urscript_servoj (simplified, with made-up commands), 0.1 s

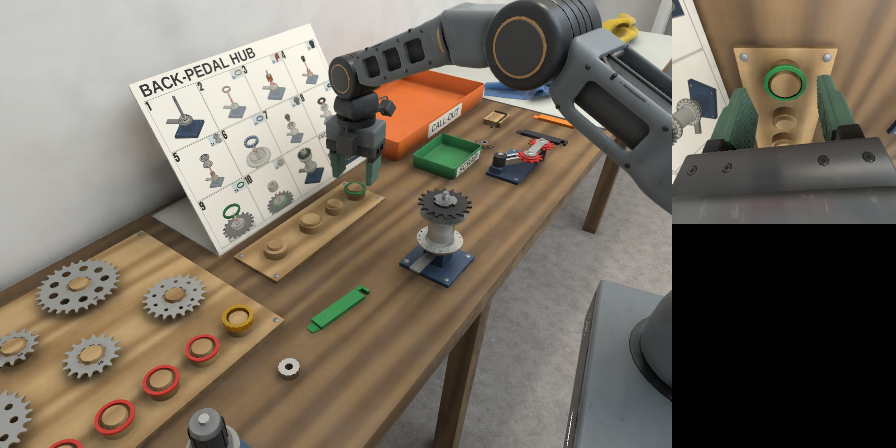R joints 23 58 59 0 63 -113, 612 -233 59, 0 0 -100, -100 1 0, 58. Torso joints 512. Camera 256 519 548, 38 -71 -59, -89 -46 -2
servoj([0.3997, 1.0145, 1.0374, 0.0011, 1.0919, -1.9644])
rq_move(98)
set_torso([0.512])

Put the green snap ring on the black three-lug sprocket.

servoj([0.3981, 1.0257, 1.0417, 0.0004, 1.0765, -1.9619])
